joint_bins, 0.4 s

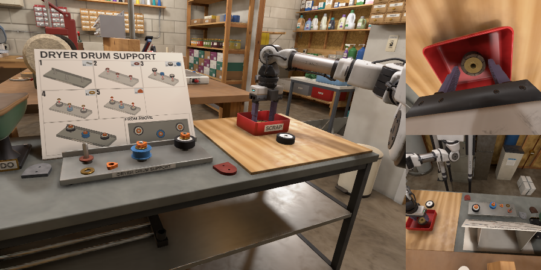R joints 58 95 -83 87 -85 97 -149, 788 -137 849, 0 0 -100, -2 -100 0, 66. Torso joints 511. Base. Camera 82 455 1105, 84 -42 -35, -43 -90 4

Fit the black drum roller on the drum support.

140 135 141 146 138 139 137 185 129 128 128 128
